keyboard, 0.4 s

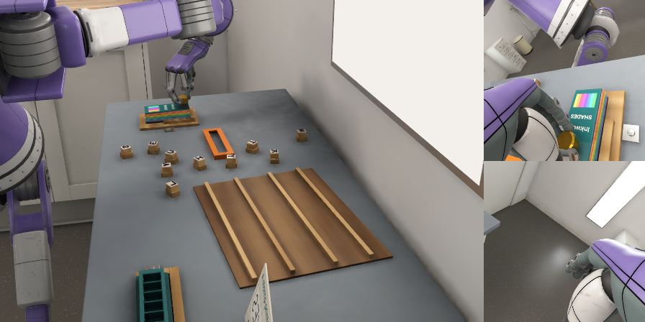R -513 251 656, 0 100 0, 18 0 -98, 96, tips 15 -12 123, 21 106 124, 4 106 125, -13 107 122. L -160 469 1358, 0 100 1, 64 -1 77, 19, tips 15 -30 123, 23 -64 125, 6 -65 125, -10 -43 56. Base. Camera 532, -1 43 90, 100 3 0

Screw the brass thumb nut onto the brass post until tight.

L> d1 w2 x14
